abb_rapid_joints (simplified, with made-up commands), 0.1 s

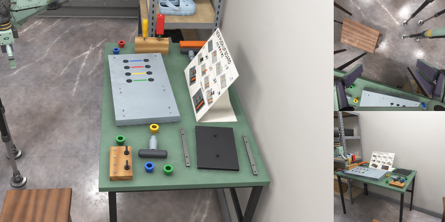R joints 34 120 68 98 56 104 38, 207 -430 298, 0 0 -100, 0 100 0, 120. Torso joints 606. Base. Camera 134 -1895 1197, 37 67 -64, 90 -44 6
MoveAbsJ [33.7,119.9,68.1,98.5,56.2,104.3,37.6], v10, fine, tool0;
g_MoveTo 119.9;
Set_torso [606.5];
Set_base [0.0,0.0,0.0];

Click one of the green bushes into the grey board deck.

MoveAbsJ [33.8,119.9,68.2,98.3,56.1,104.3,37.6], v300, fine, tool0;
Set_base [42.8,-24.6,-1.1];
